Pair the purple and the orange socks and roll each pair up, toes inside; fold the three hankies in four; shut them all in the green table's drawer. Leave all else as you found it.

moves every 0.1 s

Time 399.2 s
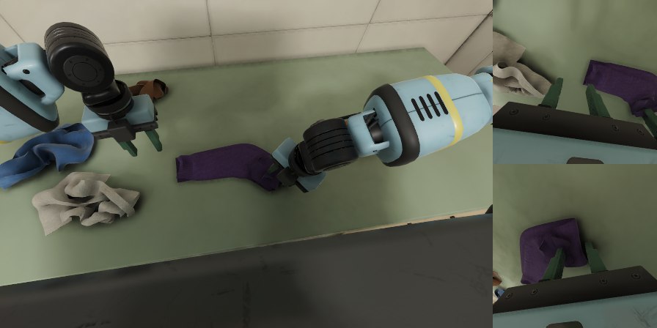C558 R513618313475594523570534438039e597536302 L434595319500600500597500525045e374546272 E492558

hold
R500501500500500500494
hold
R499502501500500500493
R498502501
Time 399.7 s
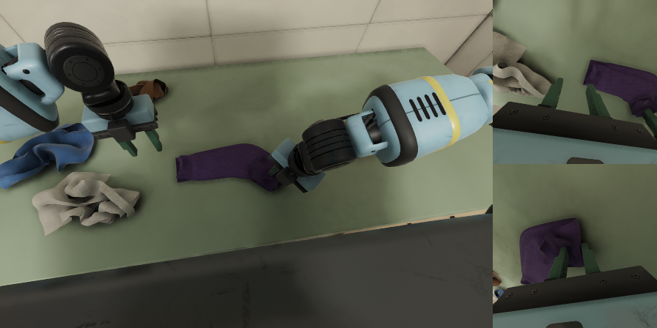C558 R512618314475594523570534438026e597536303 L434595319500600500597500525045e374546272 E492558

R498502501500500500493
R498502502
R498503502499500500493
hold
R500502501500500500495
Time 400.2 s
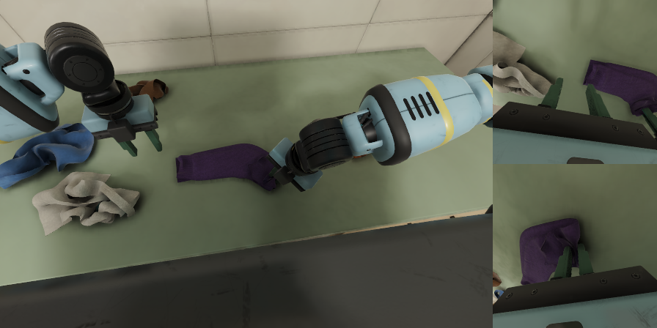C558 R511619314475594522570534437008e596537303 L434595319500600500597500525045e374546272 E492558

R500502501
hold
hold
R500502500
hold
hold
hold
hold
hold
hold
hold
R501501500
hold
R500502500
hold
hold
hold
hold
hold
hold
hold
hold
hold
hold
hold
R501501500
hold
R500502500
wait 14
R501501500
hold
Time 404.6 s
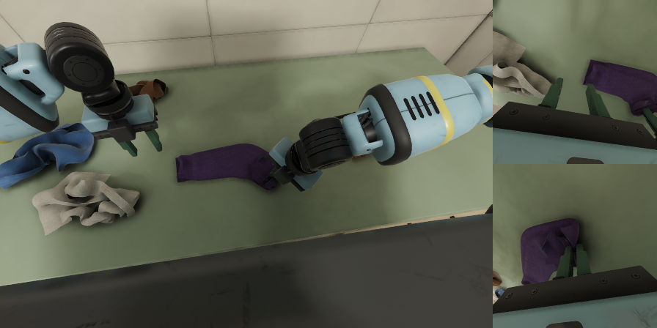C558 R511619315475594523570534437008e596537303 L434595319500600500597500525045e374546272 E492558

R500502500
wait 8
R501501500
hold
R500502500
hold
hold
hold
R501501500499500499500
R501500500495500495500
R502499499492500491500
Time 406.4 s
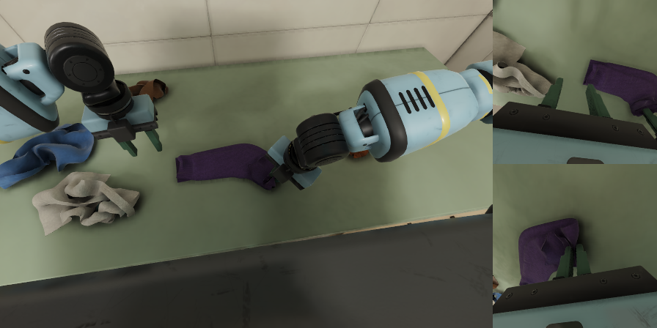C558 R511618315479596518572528436008e595536304 L434595319500600500597500525045e374546272 E492558

R501495500490500488500
R500492500489499488500
R499491501489499488500
R499491501490499488500
R499493501491498488500
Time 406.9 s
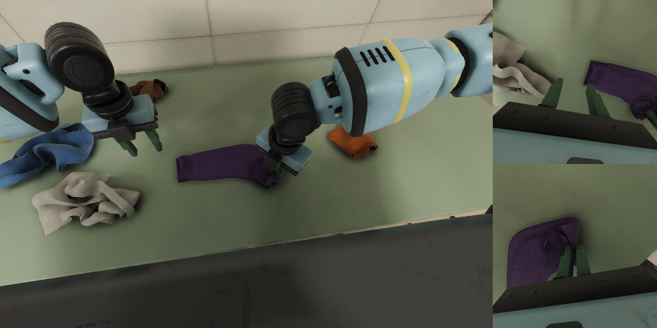C558 R511614315500600500576500435008e583530308 L434595319500600500597500525045e374546272 E492558

R499494501491498489500
R498494502491498489500e474494506
R497494502491497489500
R497494503491497488500
R497496503491497488500
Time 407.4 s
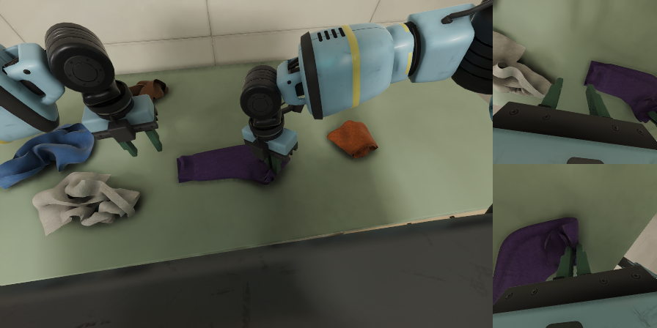C558 R510612316521596483576473441008e569528312 L434595319500600500597500525045e374546272 E492558

R496496503492497489500
R496497503492497489500
R496498504492497489500
R495500504493496489500
R494502505494495490500
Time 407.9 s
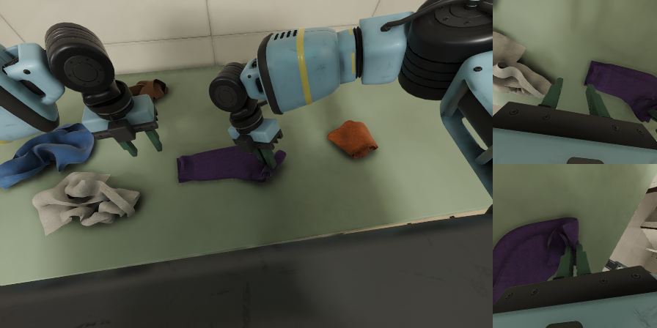C558 R508611318539588473572452450008e554532313 L434595319500600500597500525045e374546272 E492558

R493503505494495490500
R493504505493496489500
R492504505494496489500
R492506504495495492500
R493507504497495494500
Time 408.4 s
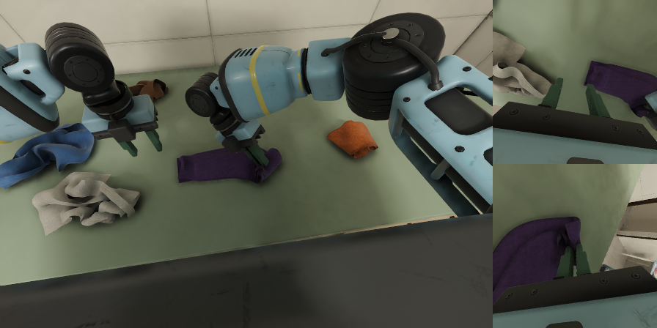C558 R504613321558575468566434464007e537539311 L434595319500600500597500525045e374546272 E492558

R493509504497495495500
R493509504498496495500
R496506502499497497500
hold
R500501500
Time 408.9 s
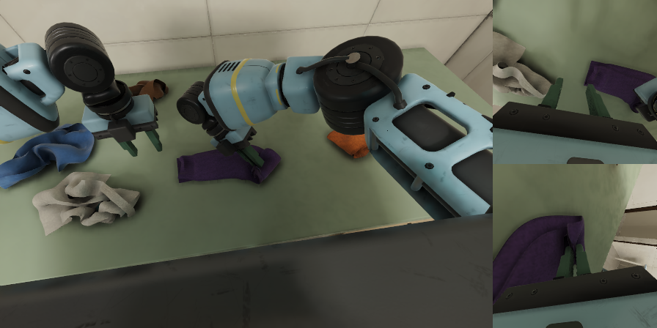C558 R501616322564571469564429469007e529544308 L434595319500600500597500525045e374546272 E492558

R500501500500500500500
hold
hold
hold
R502499499
R503498499500500500514
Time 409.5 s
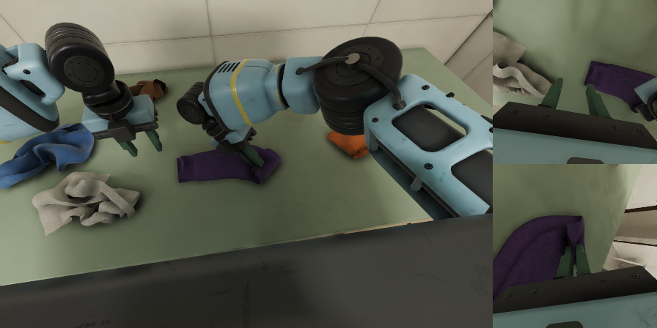C558 R501616322564571469564429469007e529544308 L434595319500600500597500525045e374546272 E492558

R503498499
R501497500 L499499500
R495492502 L495498496
R490487504 L489496492
R488485505 L485494490
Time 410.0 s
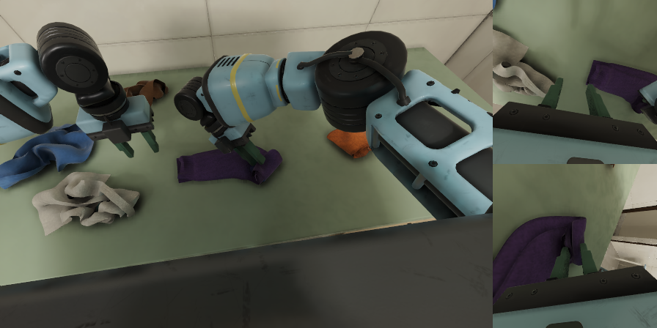C558 R501613322564571469564429469021e528542308 L433594318500600500597500525045e372545270 E492558

R489484505500500501503 L483493490
R493487504503500506500e504484502 L484495493
R498490503506500511504 L487496495
R502492501507500513500 L489497497
R502493500506500514503 L491498498
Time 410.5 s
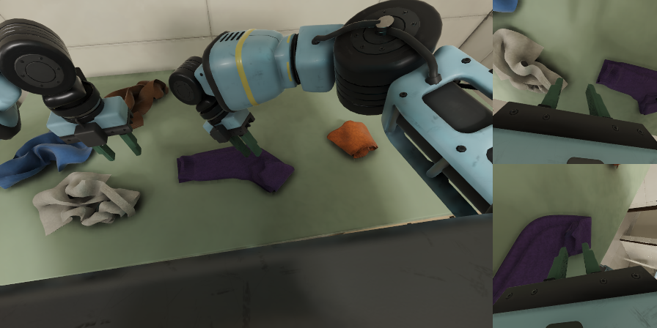C558 R497606324554580474572441465028e534534310 L424591314501600500597499525045e366544264 E492558

R503493500506500514500 L491498498
R504492500507500514503 L491497498
R505493499507500514500 L492497498
R506494499506500514503 L492498498
R507495499506500514500e537487499 L492499498
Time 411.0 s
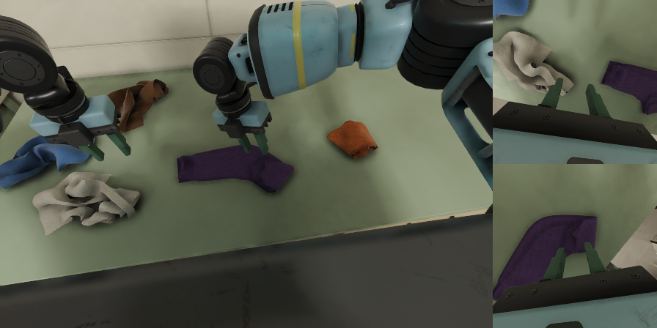C558 R499603324533593484584464459037e553527312 L420590313501600500597499525045e364544261 E492558

R508496500506500514503 L491499498
R508497500507500514500 L491499497
R509499499506500514500 L491500497
R512500499506499513500 L490500497
R516500500505499512504 L489500497500500501500
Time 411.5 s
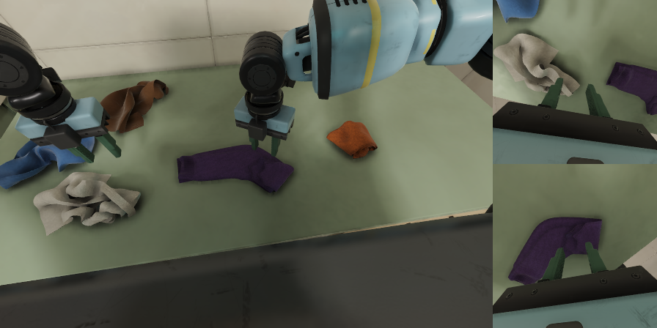C558 R504601324505600497590494457040e574524310 L415590312501600500597499525045e361544257 E492558

R521500499505499511500 L490500497
R526500500505499511500 L490500496
R531500500505499511500 L490500495
R535500500505499512504e553506474 L489500495
R538500500505499512500 L489500494
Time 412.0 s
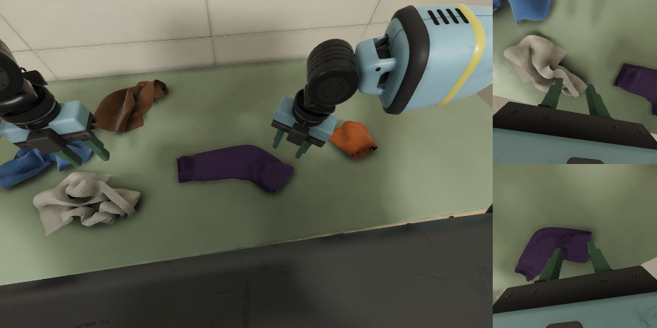C558 R519601323484598507589518459048e599526300 L409590309500600500597500525045e359543252 E492558

R541500500505499511500 L489500494
R543499499505499511500 L489499494
R541500499504499510500 L490500494
R527499500503499507500
R510500500501500502503 L498500499
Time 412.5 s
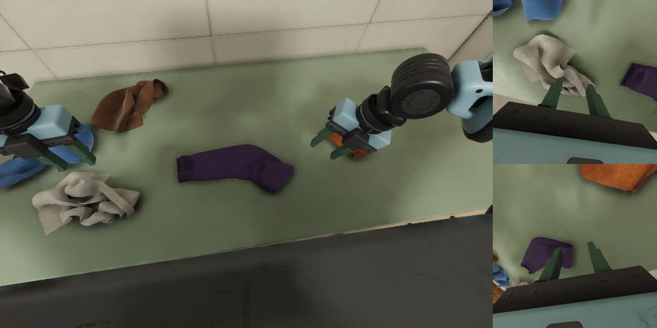C558 R539600323466593515585538463048e624533279 L404589306500600500597500525045e356543247 E492558

hold
hold
hold
hold
B500501500
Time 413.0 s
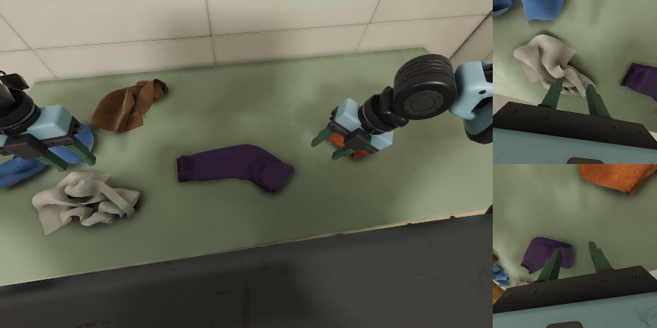C558 R539600323466593515585537462051e624533279 L404589306500600500597500525045e356543247 E492558

B500505500
B500511500
B499517500
B499522500
B499526500
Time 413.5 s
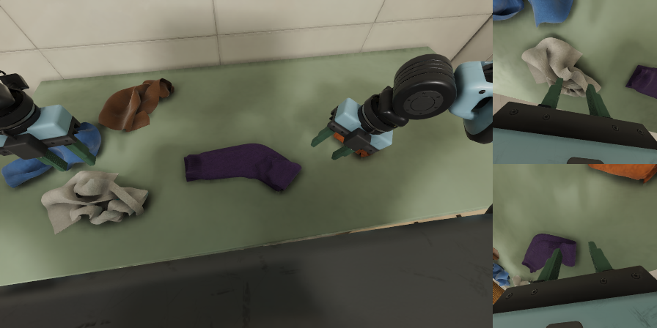C558 R539600323466593515585537462051e624533279 L404589306500600500597500525045e356543247 E492558

B499530500
B498533499
B498535499
B499536500
B499537500
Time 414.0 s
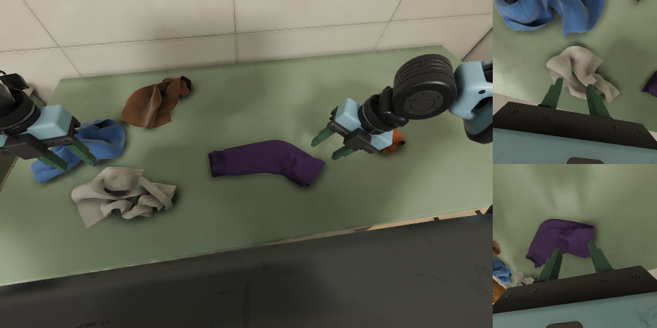C558 R539600323466593515585537462051e624533279 L404589306500600500597500525045e356543247 E492558

B499536500
B498534500
B498531500
B499528499
B499525499
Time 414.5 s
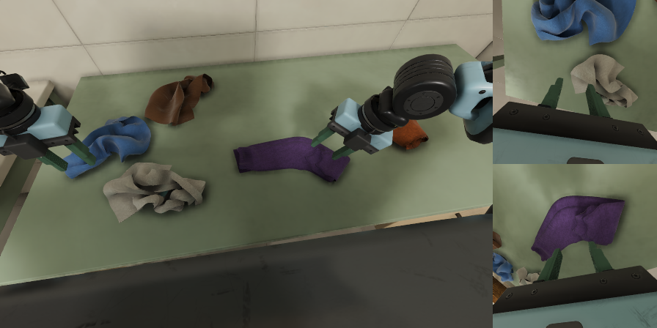C558 R539600323466593515585537462051e623533278 L404589306500600500597500524045e355543247 E492558

R500500501 B499520500
B500514500
B500508500
hold
hold
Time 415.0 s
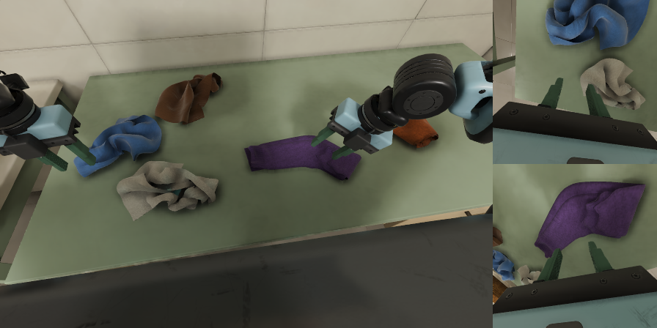C558 R539600323466593515585537462051e624533279 L404590306500600500597500524045e356543247 E492558

hold
hold
hold
R515504498500505500500
R530508497499511499500
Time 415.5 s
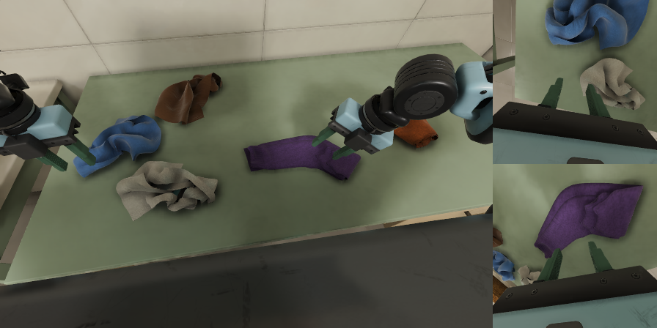C558 R540600323466593515585537462051e625534277 L404589306500600500597500525045e356543247 E492558

R537510496499513499500
R536509496499513499500
R536509496499513499500
R533509496500512499500
R521506497500508499500
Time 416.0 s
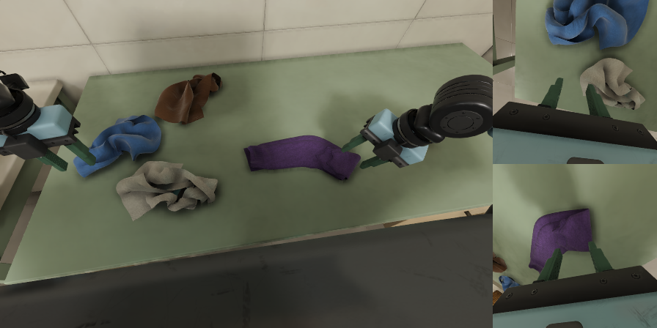C558 R561606321473594522573535441051e634538261 L404589306500600500597500525045e356543247 E492558

hold
hold
hold
R501510500
R503520499
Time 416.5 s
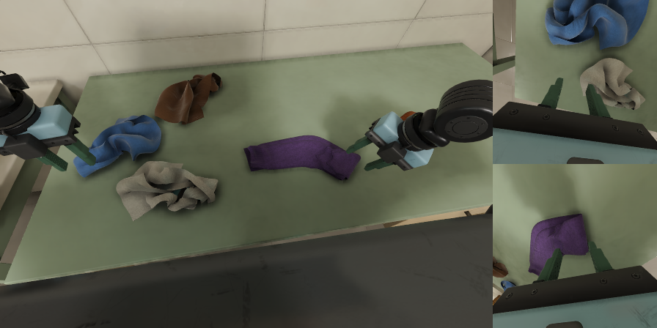C558 R563607320474594522571534439051e634539260 L404589306500600500597500525045e356543247 E492558

R502522500
R499517501
R497513502
R496510503
R498506502
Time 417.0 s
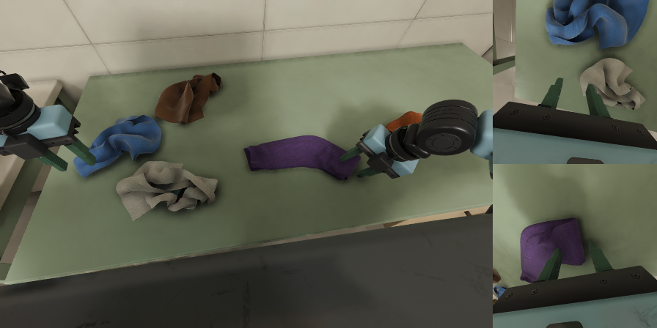C558 R562616321474594522571534439051e633540263 L404589306500600500597500525045e356543247 E492558

hold
hold
R500500500500499500500
hold
hold
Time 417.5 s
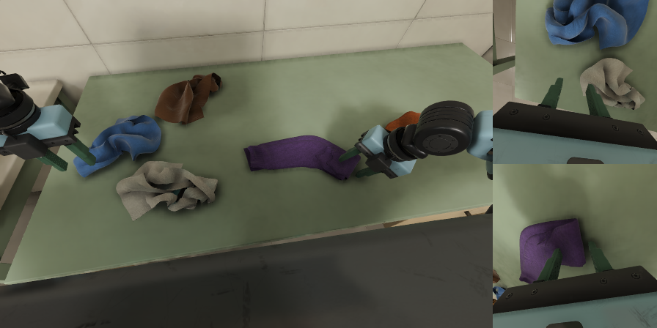C558 R562617321474594522572534439051e633540263 L404589306500600500597500525045e356543247 E492558

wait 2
R499501500
hold
R500501500500500500493
hold
R500501500
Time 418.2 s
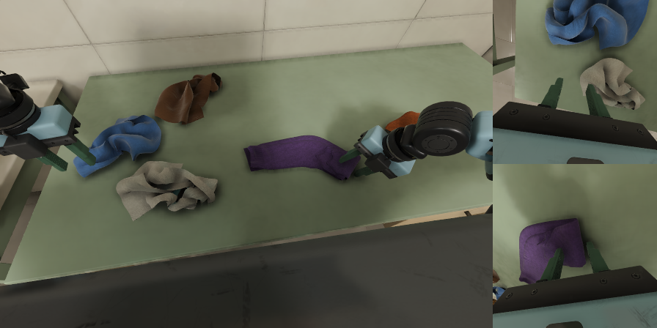C558 R562617321474594522572534439044e633541263 L404589306500600500597500525045e356543247 E492558

hold
R499501500500500500493
R499501501
R499501501500500500492
R499501501
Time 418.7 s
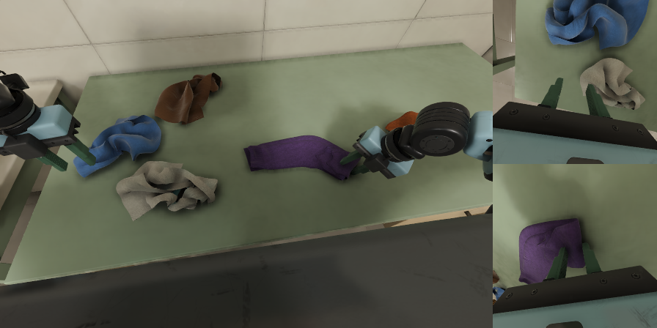C558 R561618322474594522572534439029e632541264 L404589306500600500597500525045e356543247 E492558

R499502501500500500491
R499503501
R499503501500500500493
R499503501
R499503502500500500493
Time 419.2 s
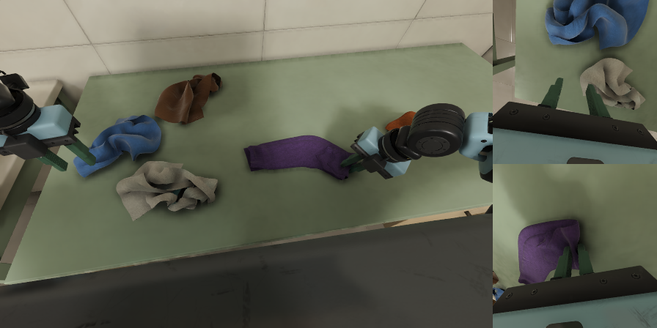C558 R561619322474594522572534439007e632541265 L404589306500600500597500525045e356543247 E492558

R499502501500500500493
R499502501
hold
R500501500
hold
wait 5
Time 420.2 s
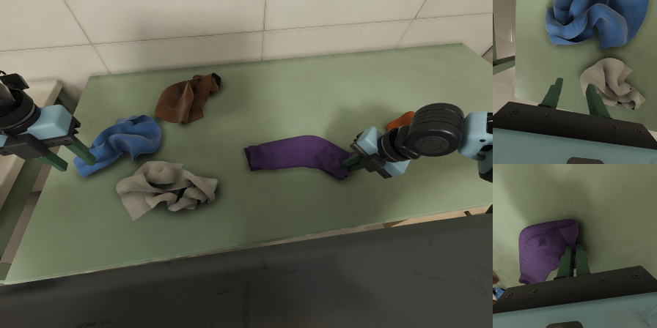C558 R561619322474594522572534439006e632541266 L404589306500600500597500525045e356543247 E492558

R500497501496500495500
R500493501492499490500
R499491501491499489500
R499490501491499489500
R499490502491499489500
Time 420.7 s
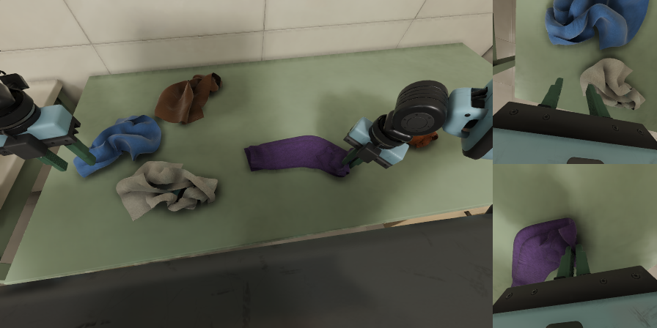C558 R560615323490599509577513437006e627539274 L404589306500600500597500525045e356543247 E492558

R498490502491499489500
R497490502492497489500
R496490502492495489500
R495490502493494489500
R494490503493493489500
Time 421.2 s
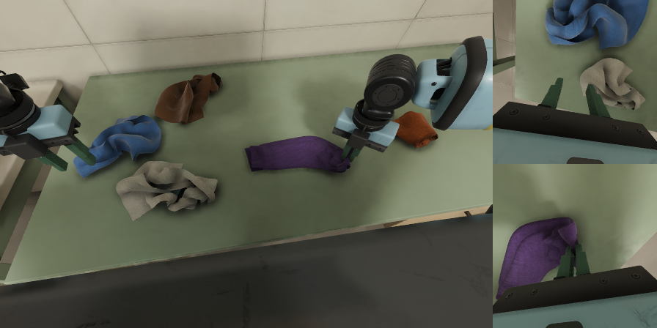C558 R558610324510599494582489443006e617535287 L404589306500600500597500525045e356543247 E492558

R494490503493493488500
R493492503493494488500e474489522
R493493503493494489500
R493495504493494489500
R493498503494493490500
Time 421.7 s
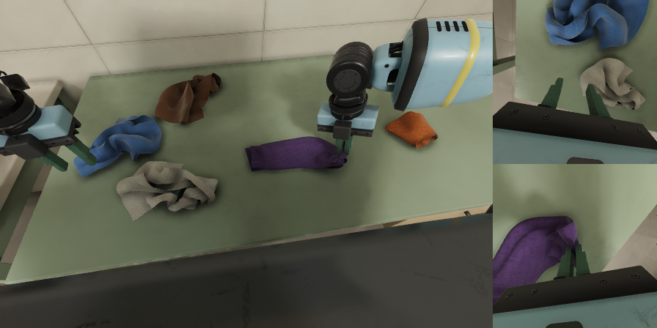C558 R555607326529595485583467455006e603531299 L404590306500600500597500525045e356543247 E492558

R492500504496492490500
R491501504496492490500
R490502504496492490500
R489502504497492491500
R489503504497492491490
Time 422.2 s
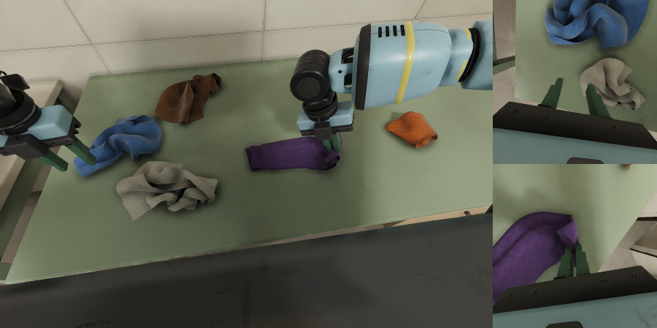C558 R549607328549586484581448472006e589531306 L404590306500600500597500525045e356543247 E492558

R490503504497492491500
R491504504497492491500
R491505504498492492500
R490507504498492493500
R491510503498493493500
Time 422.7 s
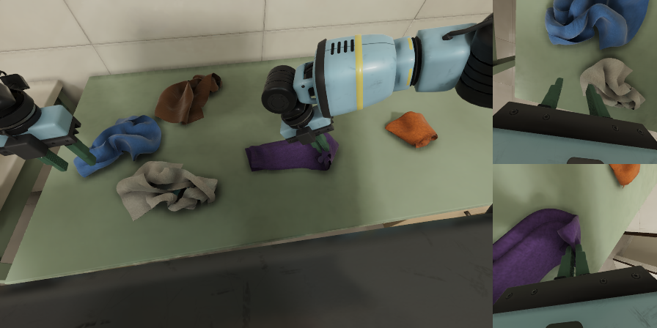C558 R544610330563577488575436486005e575534311 L404590306500600500597500525045e356543247 E492558

R492512503499493494500
R492513503499493494500
R493513503499493494500
R495509502
hold
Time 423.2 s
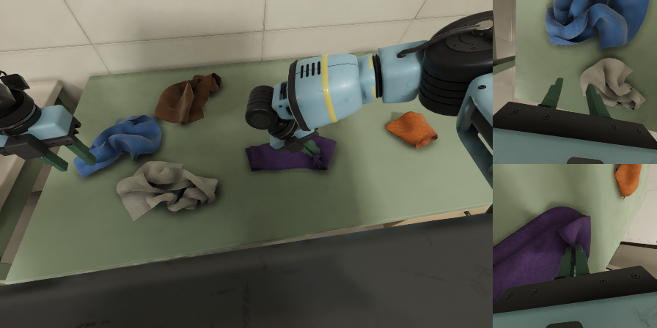C558 R541616331571570494570429494005e565538313 L404590306500600500597500525045e356543247 E492558

hold
hold
hold
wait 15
R498501500500498499500
R496501500500497498500e491498501
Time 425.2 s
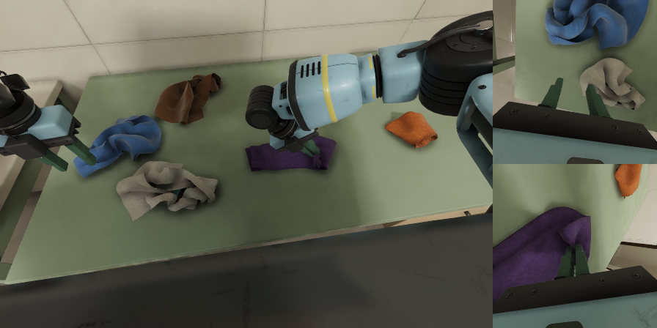C558 R541616331570571494570429494005e565539313 L404590306500600500597500525045e356543247 E492558

R495502500500497497500
R495501500500498498500
hold
R499500500500499499500
hold
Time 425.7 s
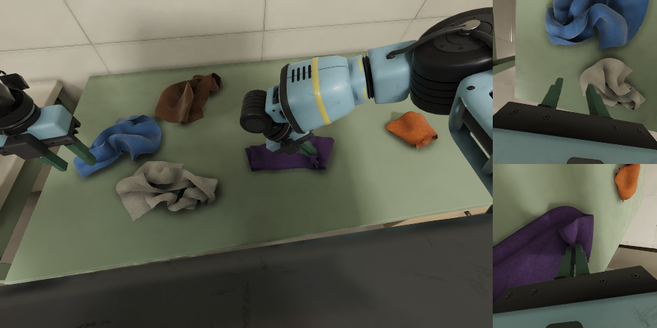C558 R539616331573569497568427496005e561538313 L404589306500600500597500525045e356543247 E492558

hold
R502500500499500500510
R504499500499500500515
R503497500
R501496500
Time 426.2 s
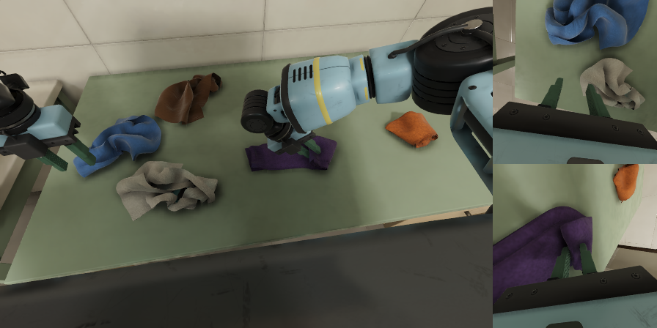C558 R540616331573568497568427497020e562538313 L404589306500600500597500525045e356543247 E492558

R495492500
R489488500
R486485501e487486500
R488485500500500501504e489480499
R493487500501501507500e505480498
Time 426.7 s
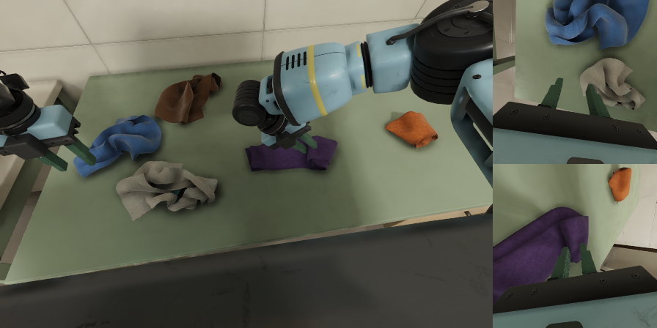C558 R535610332573569497568427497021e558532313 L404589306500600500597500525045e356543247 E492558

R500490499501502514507
R506491500501503517500
R508491499501503517504
R509492499501502517500
R511492499502502518504
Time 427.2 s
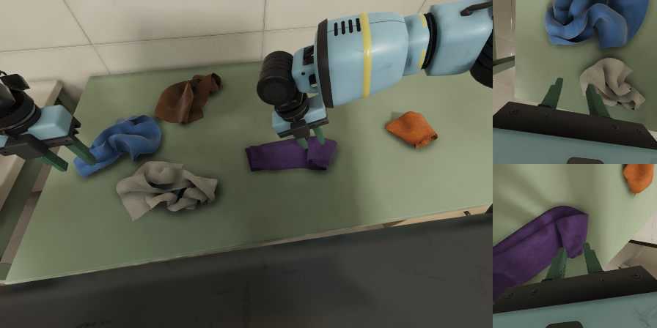C558 R537605331550586496586450492032e576526310 L404590306500600500597500525045e356543247 E492558

R511493498502503518500
R511494498501503517504
R510496498501502517500
R508498499501502517500e538502481
R506500499501502516500e531503482
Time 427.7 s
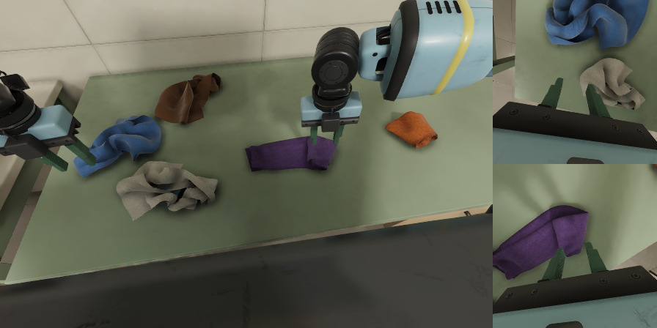C558 R542602330519598497597480487040e599526301 L404590306500600500597500525045e356543247 E492558

R505501499502502515503
R504501499503502514500
R504502499503502514500
R503501499502502515500
R503501499502502515504
